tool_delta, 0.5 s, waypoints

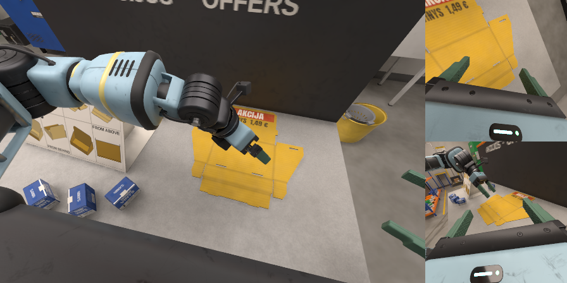R 322 292 100, -70 11 70, 70 -5 71, 110. L 95 366 272, 56 82 15, 51 -20 -84, 110. Base. Head 12 52. Camera 1299, 0 79 61, 100 0 0

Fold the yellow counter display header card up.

R500499500500500500500 L505476502515501517500 B499500500
